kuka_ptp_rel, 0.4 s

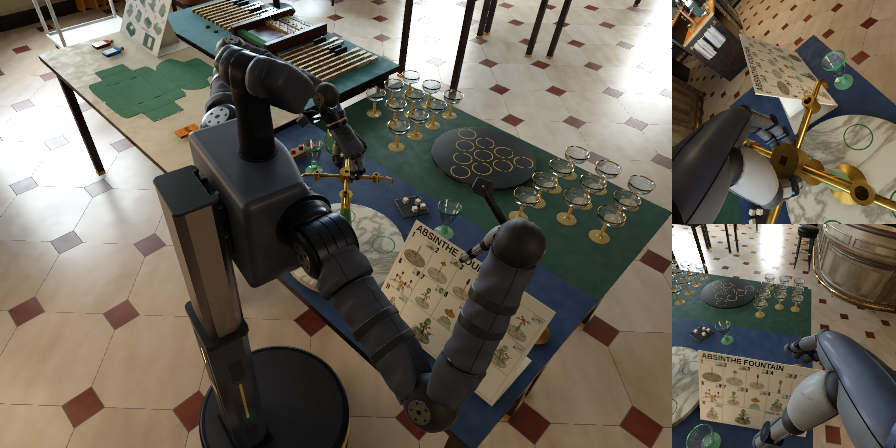R joints 1 68 58 119 107 -106 38, 330 -392 521, -1 50 -87, 100 0 0, 96, tips 15 -12 123, 21 106 124, 4 106 125, -13 107 122, -28 104 102. L joints 110 65 -113 132 104 -46 -19, 371 140 321, 0 1 -100, -18 98 1, 34, tips 15 -22 124, 25 -71 125, 6 -72 125, -10 -43 56, -22 -42 51. Torso joints 776. Base. Camera -269 -760 1193, 40 59 -70, 84 -55 2

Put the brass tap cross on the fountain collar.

R: PTP_REL {A1 0.01, A2 -0.07, A3 0.12, A4 0.01, A5 0.03, A6 -0.12, A7 -0.01}
L: PTP_REL {A1 -1.87, A2 -0.38, A3 -1.21, A4 -0.07, A5 -3.22, A6 1.54, A7 1.65}
L: GRIP(19.3)
